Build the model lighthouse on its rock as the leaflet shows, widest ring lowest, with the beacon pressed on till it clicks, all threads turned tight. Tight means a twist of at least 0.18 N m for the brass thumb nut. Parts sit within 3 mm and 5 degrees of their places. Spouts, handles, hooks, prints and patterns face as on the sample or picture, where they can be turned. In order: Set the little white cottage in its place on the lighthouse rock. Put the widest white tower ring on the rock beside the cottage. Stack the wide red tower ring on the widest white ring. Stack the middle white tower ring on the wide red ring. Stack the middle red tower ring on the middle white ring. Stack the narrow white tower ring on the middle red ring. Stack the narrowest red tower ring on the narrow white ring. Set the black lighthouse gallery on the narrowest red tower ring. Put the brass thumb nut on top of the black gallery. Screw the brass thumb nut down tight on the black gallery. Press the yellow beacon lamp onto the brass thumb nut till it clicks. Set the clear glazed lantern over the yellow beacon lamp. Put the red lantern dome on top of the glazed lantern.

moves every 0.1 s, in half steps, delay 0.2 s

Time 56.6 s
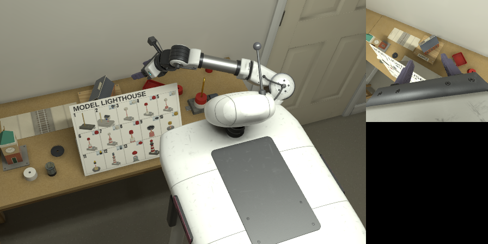C552 R475803545440571536551500586069e599778513

R417506429500520500500e375490559
R417516429500520500500e363496554
R419522429500522500500e351506548
R419528429500522500500e341516537
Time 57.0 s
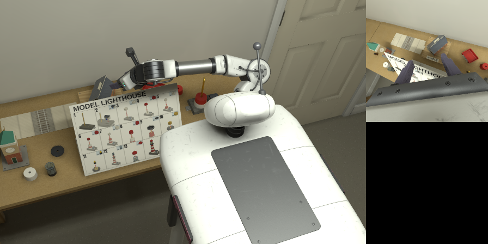C552 R457802530446571545563500577069e576775526

R421534432502520500500e335528526
R421540432502520500500e336534512
R422544434500520500500e347522489
R422550434500520500500
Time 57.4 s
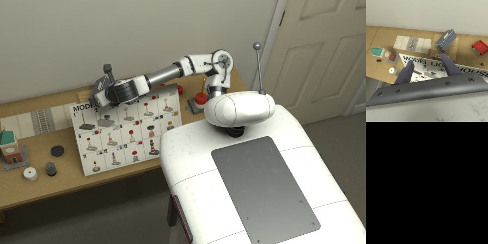C552 R438809514454571554576500565069e535779534

R424554436500520500500
R425556441500520500500
R426558445500520500500
R425562447500520502500
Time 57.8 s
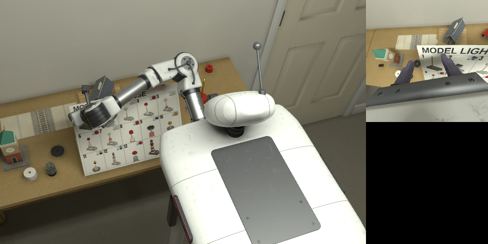C552 R424818502462571559584500555069e514779529

R425566447500520502500
R427570449500520500500
R428572454500520500500e411540430
R427574458500520500500
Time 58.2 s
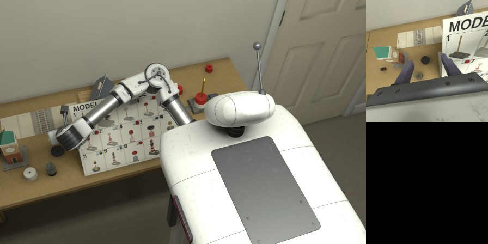C552 R409831490471571564591500541069e491784516

R429574458500518500500
R431578461500518500500
R432582465500518502500
R435584470500516502500
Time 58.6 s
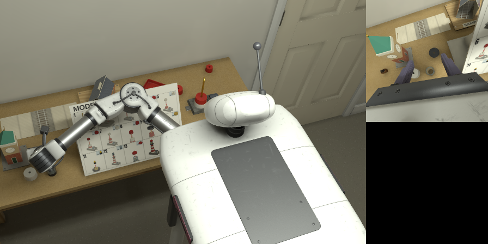C552 R394846481481571568596499527069e473794501

R442582475500512502500
R461570483
R477554491
R490530498
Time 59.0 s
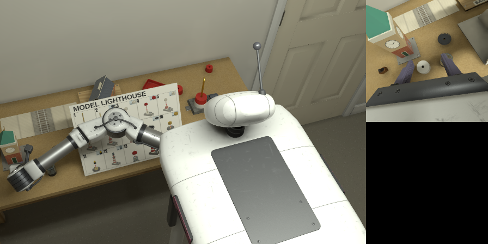C552 R379866474490571570599500514069e460811481

hold
hold
hold
hold
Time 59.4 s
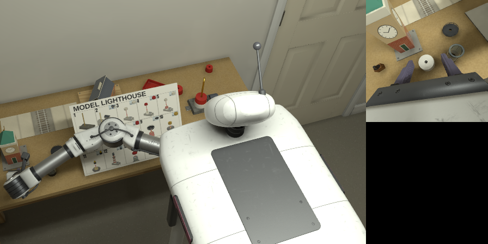C552 R377871473490571570599500515069e459813480

R492520509
R486538515
R487548514
R494542507
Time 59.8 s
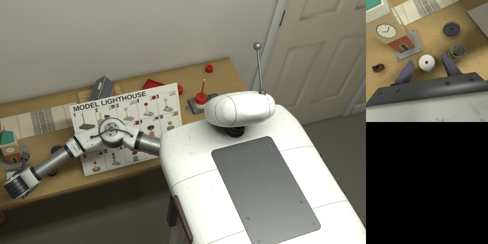C552 R377874474490571570599500515069e459814480

R498526502
R500510500
hold
hold
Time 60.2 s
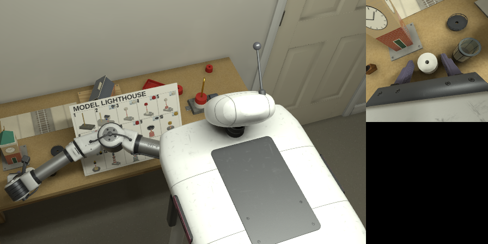C552 R375881475490571570599500515069e458819478

R500500500500500500471
hold
hold
hold
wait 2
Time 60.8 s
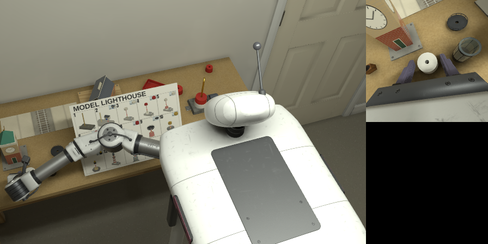C552 R375881475489571570599500515049e458819478

hold
hold
R503472503500500500490
R509442504
R522414511
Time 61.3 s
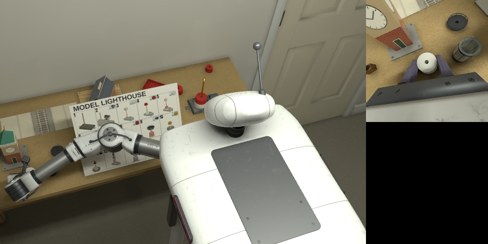C552 R375880475490571570599500515047e458819478

R535404516
R548402523500490500500
R558408525500480498500
R565414528500474498500
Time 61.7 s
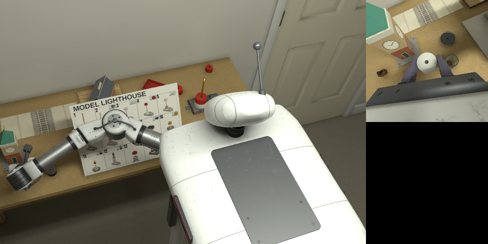C552 R381863478488571570599501516047e461809485

R571420530498472498500
R577426531498472498500
R579430531500472500500
R583436532500470500500
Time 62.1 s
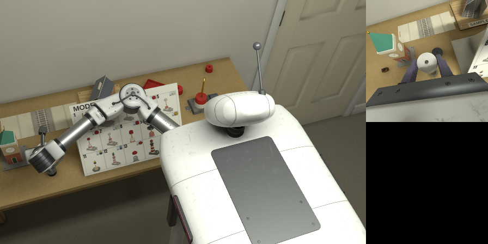C552 R394845484475571566594500535047e474794503

R585440533500470498500e600480579
R587442535498472498500e606494578
R589446535498472500500e616494570
R590448536500470500500e623496563
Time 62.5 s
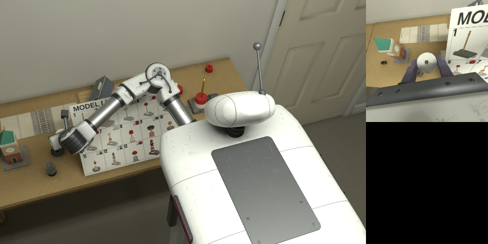C552 R412832490462571560584500554047e494784519

R593450534500470500500e624518561
R590454536500470500500e629530555
R592456538500472500500e635536546
R594458539500472500500
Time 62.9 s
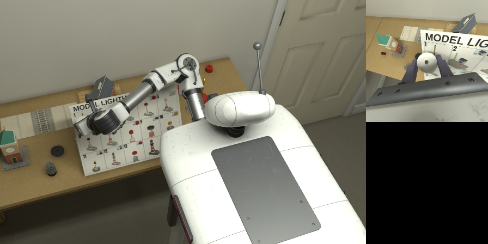C552 R431821498450571550571500571047e519784533

R594460539498470500500
R596464539498470500500
R595464541498470500500
R595464541500470500500e619588497
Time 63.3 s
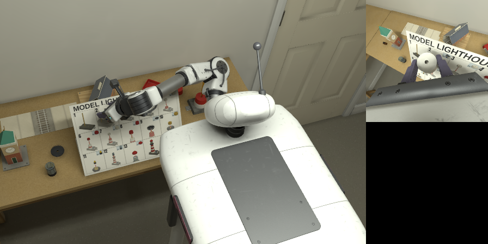C552 R450812506441571539555500584047e548793541

R595466543500470500500e603594489
R597470543500470500500
R599472546498470500500
R599474546498470500500
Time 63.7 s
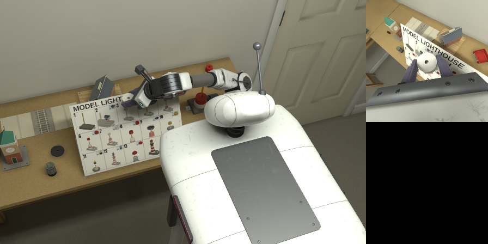C552 R473805516433571524533499594047e577815539

R598476548500470500500
R598480550500470502500
R597482552498470502500e555544463
R599484552498470500500e567520455
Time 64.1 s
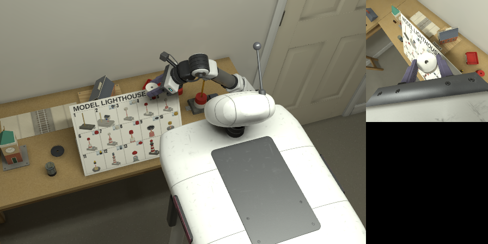C552 R491801524430571511515499599047e588826534

R599486554500472500500e575496447
R598490556500472500500e573484444
R596494559500474500500e565470446
R595500563500482500500e561466444
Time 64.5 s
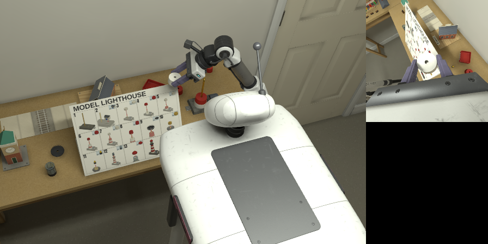C552 R512798535429571496494500600047e601832525

R592504569e552466448
R587514572e546462449
R577524578e536466459
R566538582e524474473
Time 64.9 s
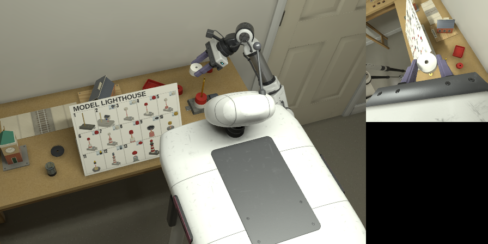C552 R531798548430571488483500598047e614826514

R552554583e506496493
R527572575e494518507
R507590563
R490598547
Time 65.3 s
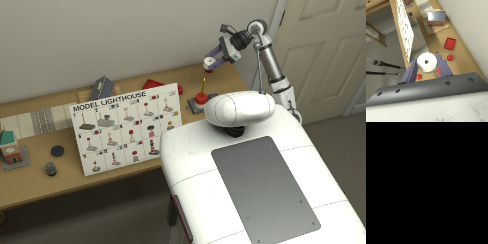C552 R544807565430571488483500598047e619821508

R485596530
R489580514
R494558507
R498532502
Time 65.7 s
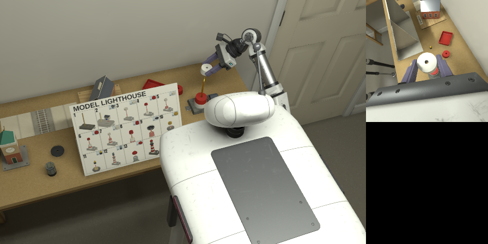C552 R543827574430571488483500598047e616831510

hold
hold
hold
hold
R500504500
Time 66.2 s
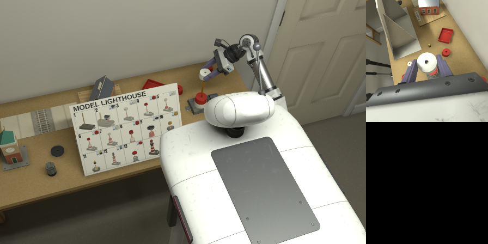C552 R542833574431571488483500599047e616836509

R500508500
R500512500
R500512500
R500514498
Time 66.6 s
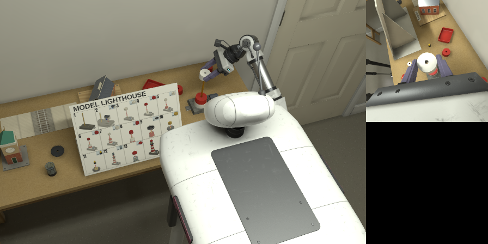C552 R542834574431571488483500599047e616836509

R500512500
R500508500
hold
hold
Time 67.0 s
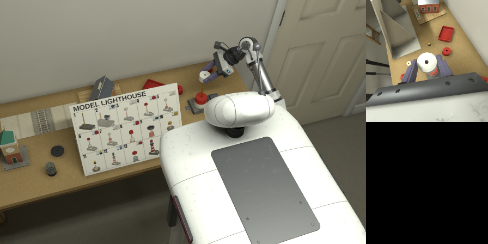C552 R542836574431571488483500599047e617838508

hold
R500518500
R500538500
R500560500
R500574500
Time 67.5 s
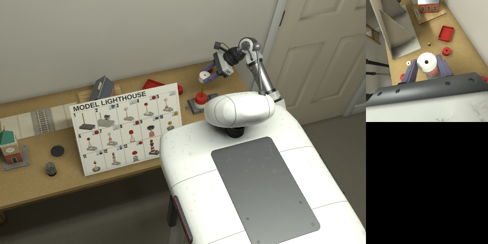C552 R542838574431571488483500599047e617839508

R500580500
R500580500
R500570500500500500500
R500554500
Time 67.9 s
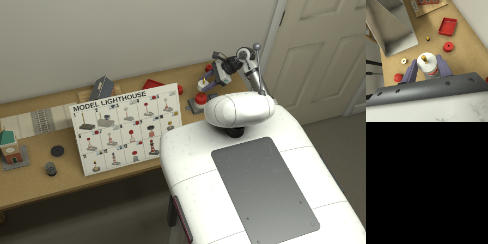C552 R542852574430571488483500599047e616848505

R500538500
R500524500
hold
hold
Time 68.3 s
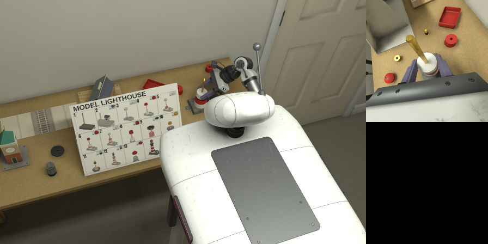C552 R542864574430571488483500599047e615854502

hold
R500502500500500500514
hold
hold
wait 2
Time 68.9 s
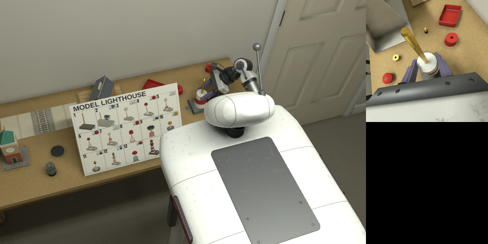C552 R542865574430571488483500599048e615855502

hold
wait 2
Re509482496
Re524452493
Re533430491
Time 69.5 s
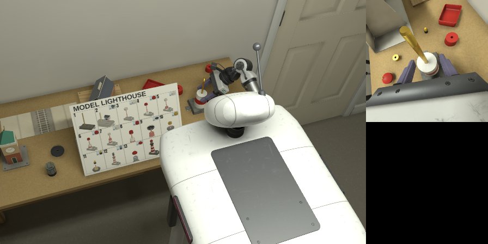C552 R542866574430571488483500599061e616854501

R502500498e533420491
Re526420493
Re522418492
R500502500e515418497
